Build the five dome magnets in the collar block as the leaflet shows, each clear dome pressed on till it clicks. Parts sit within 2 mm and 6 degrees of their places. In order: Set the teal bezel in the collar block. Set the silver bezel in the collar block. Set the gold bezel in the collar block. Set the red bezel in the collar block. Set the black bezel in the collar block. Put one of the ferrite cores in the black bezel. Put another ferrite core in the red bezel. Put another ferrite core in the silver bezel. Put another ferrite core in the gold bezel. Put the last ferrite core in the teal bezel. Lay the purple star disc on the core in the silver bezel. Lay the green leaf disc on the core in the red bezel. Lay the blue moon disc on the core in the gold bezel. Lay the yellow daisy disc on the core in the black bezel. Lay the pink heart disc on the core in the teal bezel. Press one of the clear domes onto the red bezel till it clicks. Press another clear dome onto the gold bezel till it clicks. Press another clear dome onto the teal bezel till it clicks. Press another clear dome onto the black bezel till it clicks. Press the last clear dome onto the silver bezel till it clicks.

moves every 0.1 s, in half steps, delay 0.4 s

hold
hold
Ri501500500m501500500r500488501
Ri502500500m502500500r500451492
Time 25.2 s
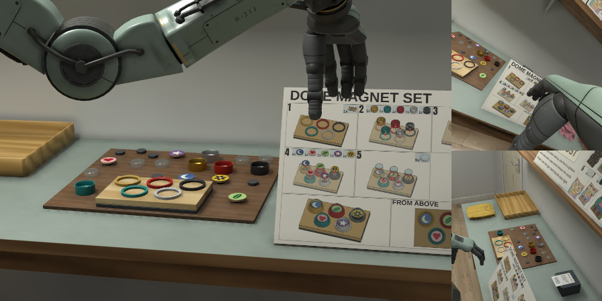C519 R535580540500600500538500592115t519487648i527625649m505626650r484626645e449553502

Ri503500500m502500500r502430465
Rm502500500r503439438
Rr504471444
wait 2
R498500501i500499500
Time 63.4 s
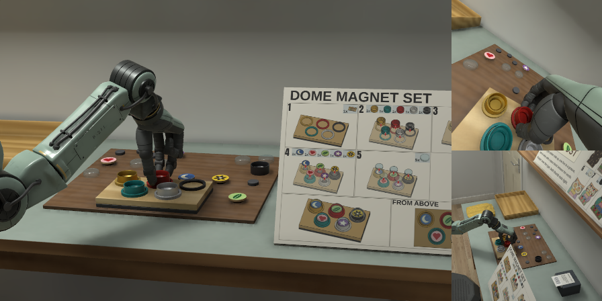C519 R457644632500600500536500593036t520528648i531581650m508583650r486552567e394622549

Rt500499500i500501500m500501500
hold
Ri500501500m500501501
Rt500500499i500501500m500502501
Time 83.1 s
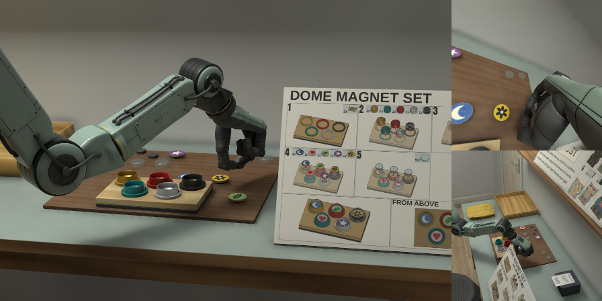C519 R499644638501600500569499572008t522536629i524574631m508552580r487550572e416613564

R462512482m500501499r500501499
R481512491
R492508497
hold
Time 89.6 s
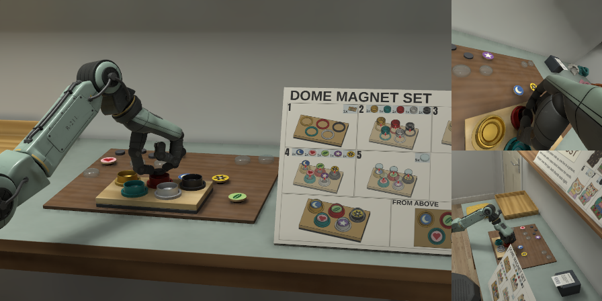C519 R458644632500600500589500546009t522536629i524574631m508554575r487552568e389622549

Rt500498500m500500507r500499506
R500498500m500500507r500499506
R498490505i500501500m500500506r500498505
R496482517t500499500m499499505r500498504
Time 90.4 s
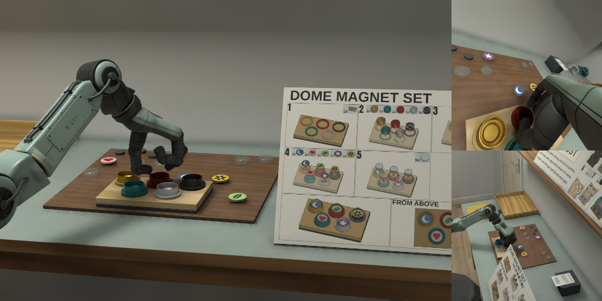C519 R458644632500600500589500546016t522532629i523580631m508553587r487550577e389622550

R484500600500496500500
R484504600500496500500
R486508600502496499500
R486514600
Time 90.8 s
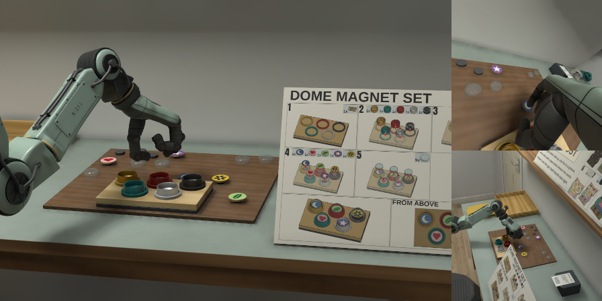C519 R456641649500600500588500547017t522531629i523581631m508552589r487549580e394620560

R486520595503496501500
R486526591
R490530574502498499500
R492534553
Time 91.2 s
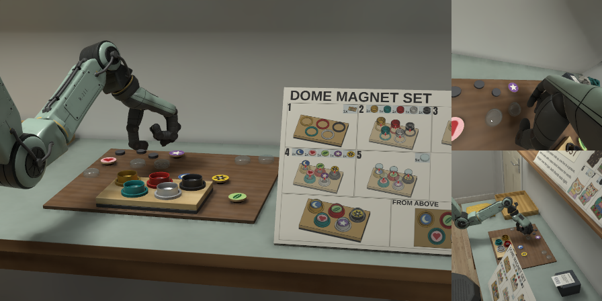C519 R452643671500600499587500549017t522531629i523581631m508552590r487549580e397614576

R495530528
R498522512
R501512502
R502504499502498499500
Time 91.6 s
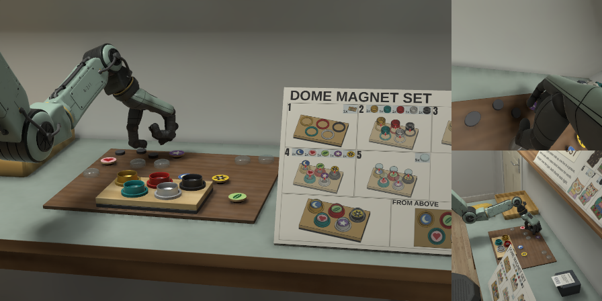C519 R450649689500600499586501551017t522531629i523581631m508552590r487549580e399607590

hold
R499500498
R499502498
R500510500
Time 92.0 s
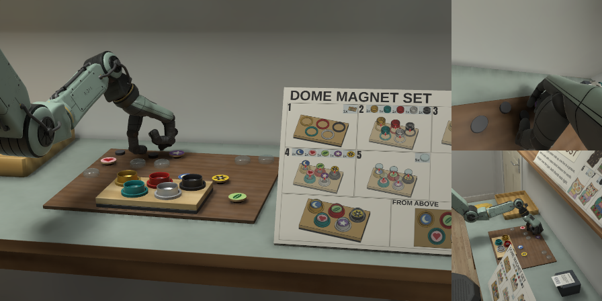C519 R449653692500600499586500551017t522531629i523581631m508552590r487549580e399605592

R500518500t500502500i500498500
R500518500t500505500i500494500
R500514500
Ri501494500
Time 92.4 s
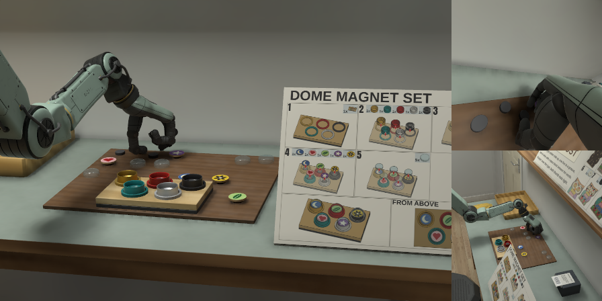C519 R449653692500600500585500552017t522531629i523581631m508552590r487549580e399606592

R497504499t500502500i501495500
Ri501495500
Rt500498500i500499500
Rt500501499i500497498m500500499r500500499
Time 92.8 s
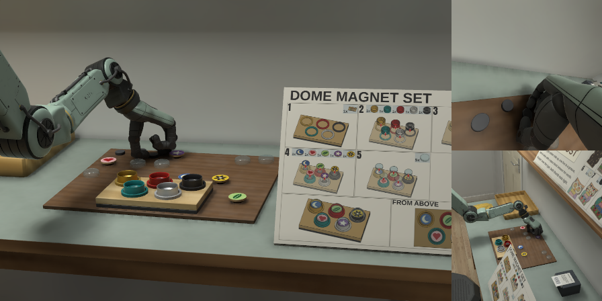C519 R449656692500600500585500552011t522535629i523577631m508552590r487549580e399606592

Rt501504498i501495497m500500496r500500496
R499502498t501506497i501493497
R499490498m500500496r500500496
R500476496t500507497i501492497m500500496r500500497
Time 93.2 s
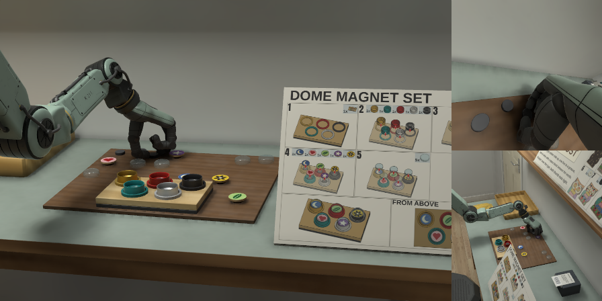C519 R449656692500600500586500552009t522535629i524574631m508552590r487549580e399606591

R504456479m500500496r500500497
R509444455m500500496r500500497
R512448432m500500496r500501497
R517460417
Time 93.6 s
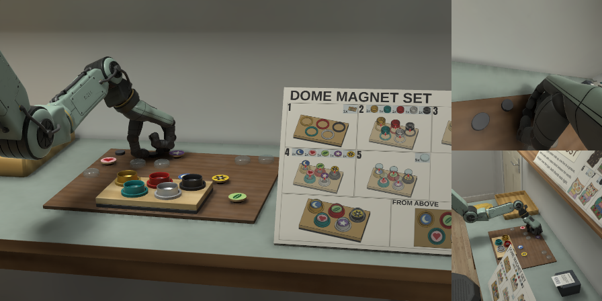C519 R449655692500600500585500552008t523536628i524574631m508552585r487549575e399606591

R520472409m500500497r500501497
R518478405m500501497r500501497
R518484405
R519488403
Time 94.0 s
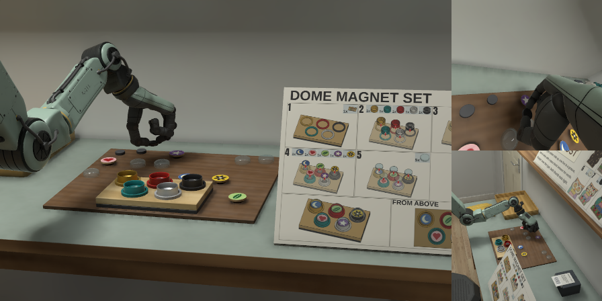C519 R451644680501600500585499552008t522536629i524574631m508553580r487549571e398610585

R519492403m500501499r500501499
R519494403
R519498403
R519502403
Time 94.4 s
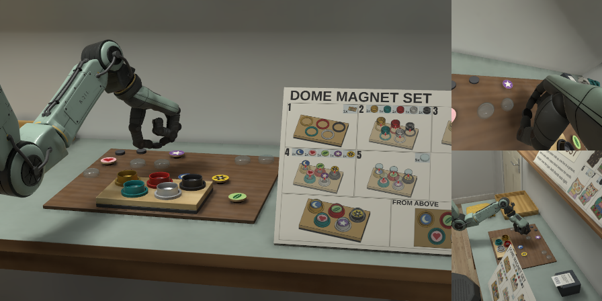C519 R455639660501600501585499552009t522536629i524574631m508554577r487550568e397616571

R518504405
R518506410
R515512424
R512514441
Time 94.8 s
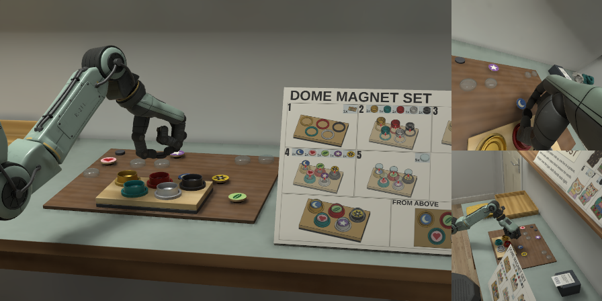C519 R459638638500600500585499552009t522536629i524574631m508554576r487551568e394621557

R508514462
R504512479
R501508493
hold
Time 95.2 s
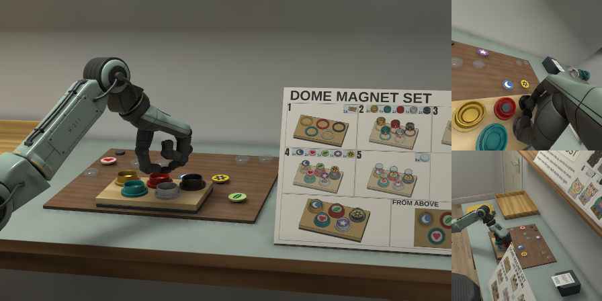C519 R463640619500600500585500552009t522536629i524574631m508554576r487551568e388623545

R500500500
hold
R500500500
R500506500
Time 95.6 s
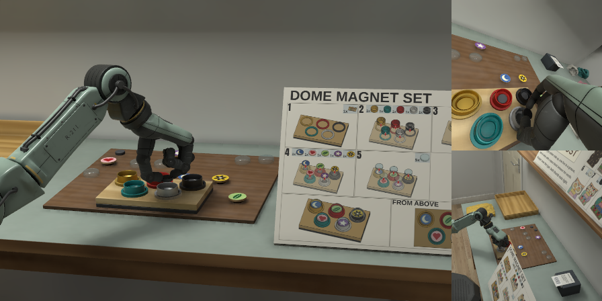C519 R464642616500600500585500552009t522536629i524574631m508554576r487551568e386623542

R498512501t500505498i501494498
R498512501t500502499i500498499
R500510500t500499500i500501500
R500506500
Rt500498500i500502500
